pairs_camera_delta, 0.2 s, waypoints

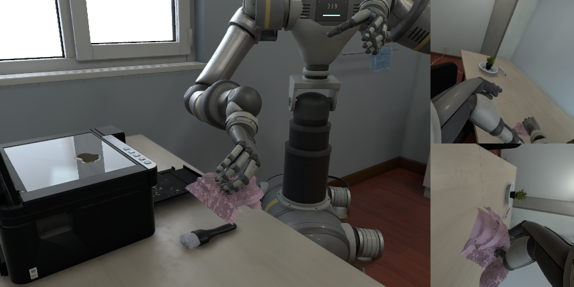R 17 74 643, -63 74 -26, 59 23 -77, 0, tips 16 39 101, 20 52 106, 7 49 106, -10 42 102, -24 45 92. L 269 -217 718, -83 54 -16, -40 -38 84, 81, tips 13 10 103, 18 -89 104, 3 -89 105, -11 -90 102, -24 -88 86. Camera 462, 0 -95 -33

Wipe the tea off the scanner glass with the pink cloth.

R: position x=-30 y=-44 z=+5 rotation rx=+0.0 ry=+2.4 rz=+1.1 thumb thumb_x=+2 thumb_y=+29 thumb_z=-20 index index_x=-3 index_y=-25 index_z=-12 middle middle_x=-2 middle_y=-14 middle_z=-7 ring ring_x=+0 ring_y=+0 ring_z=+0 little little_x=+0 little_y=+1 little_z=+0 | L: position x=+0 y=+0 z=+0
